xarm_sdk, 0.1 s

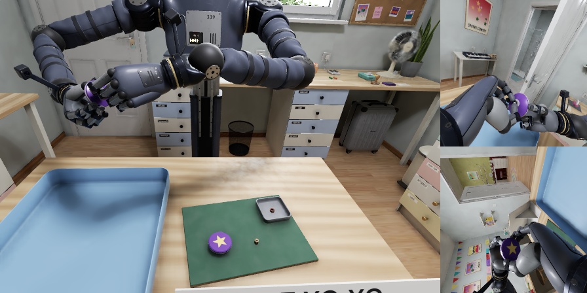R 574 -191 335, 25 83 50, 82 8 -56, 48, tips 16 18 124, 23 82 128, 7 80 124, -10 43 56, -22 42 51. L 585 -177 341, -25 -83 -50, -89 40 -21, 1, tips 17 -34 107, 18 -56 109, 6 -45 62, -10 -43 55, -22 -42 51. Base. Camera 1038 56 504, -85 2 -52, 0 100 4
right.set_servo_cartesian([574.2, -191.4, 335.1, -48.5, -41.6, -47.4])
right.set_gripper_position(427)
right.move_thumb(15.9, 18.0, 123.6)
right.move_index(22.9, 82.4, 127.8)
right.move_middle(6.7, 79.9, 124.4)
right.move_ring(-9.8, 43.1, 55.9)
right.move_little(-21.9, 42.2, 50.8)
left.set_servo_cartesian([585.1, -177.0, 340.9, -156.9, -57.3, -133.8])
left.set_gripper_position(13)
left.move_thumb(17.1, -34.1, 106.5)
left.move_index(18.5, -55.8, 108.6)
left.move_middle(6.4, -45.2, 62.4)
left.move_ring(-10.1, -43.3, 55.5)
left.move_little(-21.9, -41.6, 50.6)
base.move(0.0, 0.0, 0.0)

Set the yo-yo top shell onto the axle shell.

right.set_servo_cartesian([574.5, -190.7, 335.5, -48.5, -41.6, -47.4])
right.set_gripper_position(297)
right.move_thumb(16.2, 51.1, 113.5)
right.move_index(23.4, 78.1, 127.8)
right.move_middle(5.9, 53.5, 114.6)
right.move_ring(-9.9, 43.3, 55.9)
right.move_little(-21.6, 42.2, 50.7)
left.set_servo_cartesian([584.3, -177.9, 340.8, -156.9, -57.3, -133.9])
left.set_gripper_position(16)
left.move_thumb(17.1, -32.6, 106.5)
left.move_index(18.5, -56.3, 108.6)
left.move_ring(-10.4, -42.7, 55.6)
left.move_little(-21.4, -41.2, 51.4)
base.move(0.1, 0.0, 0.0)
